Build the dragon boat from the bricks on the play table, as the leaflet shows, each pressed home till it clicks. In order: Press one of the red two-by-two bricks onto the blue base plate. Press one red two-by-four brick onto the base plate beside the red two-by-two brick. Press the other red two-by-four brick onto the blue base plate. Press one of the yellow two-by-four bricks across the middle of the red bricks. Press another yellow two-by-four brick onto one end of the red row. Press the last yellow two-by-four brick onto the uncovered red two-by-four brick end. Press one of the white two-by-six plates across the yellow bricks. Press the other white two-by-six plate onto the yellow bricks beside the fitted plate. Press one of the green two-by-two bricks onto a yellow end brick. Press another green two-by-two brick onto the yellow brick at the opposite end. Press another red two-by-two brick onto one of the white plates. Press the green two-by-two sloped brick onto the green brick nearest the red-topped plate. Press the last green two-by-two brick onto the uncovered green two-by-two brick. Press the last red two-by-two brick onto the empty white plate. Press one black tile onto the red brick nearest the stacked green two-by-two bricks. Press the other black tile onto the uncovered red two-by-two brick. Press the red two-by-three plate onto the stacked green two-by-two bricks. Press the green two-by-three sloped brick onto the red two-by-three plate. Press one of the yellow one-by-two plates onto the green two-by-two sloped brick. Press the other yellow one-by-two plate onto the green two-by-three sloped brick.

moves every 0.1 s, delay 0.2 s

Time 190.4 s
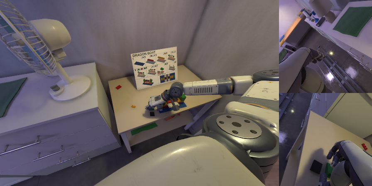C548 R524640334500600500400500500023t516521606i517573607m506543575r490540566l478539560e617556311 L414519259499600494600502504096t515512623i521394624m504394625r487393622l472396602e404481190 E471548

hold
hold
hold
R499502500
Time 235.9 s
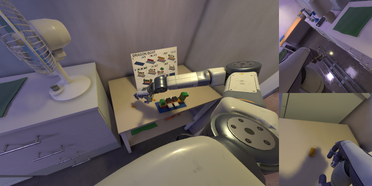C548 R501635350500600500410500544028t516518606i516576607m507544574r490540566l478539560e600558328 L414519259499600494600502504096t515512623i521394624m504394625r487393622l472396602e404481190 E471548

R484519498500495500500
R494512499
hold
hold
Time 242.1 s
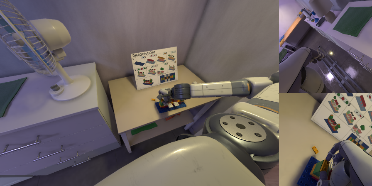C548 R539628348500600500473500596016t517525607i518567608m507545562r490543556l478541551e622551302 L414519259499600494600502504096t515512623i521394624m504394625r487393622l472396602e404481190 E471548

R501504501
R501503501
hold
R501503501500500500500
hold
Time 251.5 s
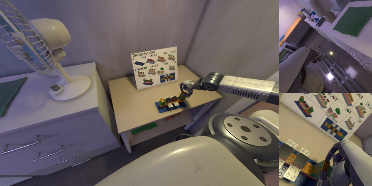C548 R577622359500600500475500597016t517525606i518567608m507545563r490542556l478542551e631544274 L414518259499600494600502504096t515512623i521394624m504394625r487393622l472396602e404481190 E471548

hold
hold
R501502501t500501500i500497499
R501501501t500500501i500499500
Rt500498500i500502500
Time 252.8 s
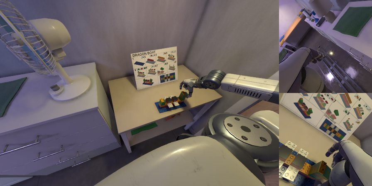C548 R578617358500600500475500597046t515505622i515588623m507544570r490540561l478540555e631544272 L414519259499600494600502504096t515512623i521394624m504394625r487393622l472396602e404481190 E471548

R531465491r500500502e500491467
R532467491r500500502
R528472493r500500502
R523480495
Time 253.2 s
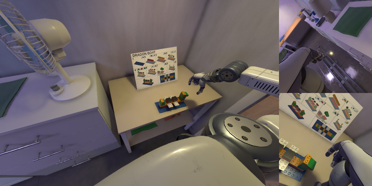C548 R589604355500600500475500597047t515504623i515589624m507544574r490540564l479539559e631541261 L414519259499600494600502504096t515512623i521394624m504394625r487393622l472396602e404481190 E471548

R517488496
R510495497r500500501
hold
R500500500
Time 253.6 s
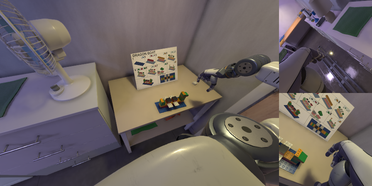C548 R598596353500600500475500597048t515504623i515589624m507544574r490540565l479539559e631540253 L414519259499600494600502504096t515512623i521394624m504394625r487393622l472396602e404481190 E471548

hold
hold
hold
hold
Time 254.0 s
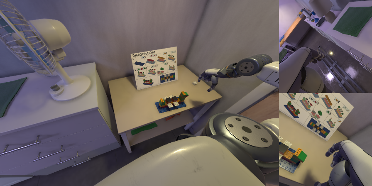C548 R598596353500600500475500597048t515504623i515589624m507544574r490540566l479539559e631540252 L414519259499600494600502504096t515512623i521394624m504394625r487393622l472396602e404481190 E471548

hold
hold
hold
hold
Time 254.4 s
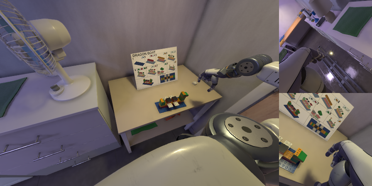C548 R598596353500600500475500597048t515504623i515589624m507544574r490540566l479539559e631540252 L414519259499600494600502504096t515512623i521394624m504394625r487393622l472396602e404481190 E471548

done
